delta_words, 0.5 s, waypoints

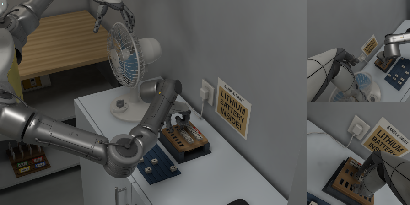R 96 1106 1476, 1 100 1, 89 -1 45, 15, tips 15 30 134, 16 73 135, 7 48 74, -11 45 67. L -136 742 1562, 0 100 0, -99 0 -16, 104, tips 9 10 133, 25 -112 135, 6 -113 135, -11 -113 131. Base. Camera 1990, 0 56 83, 100 -1 0

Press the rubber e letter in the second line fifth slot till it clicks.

R left 1 down 13 ccw 1t501500500i500499500m500500504r500498503 L right 1 tipaway 0 B500500500
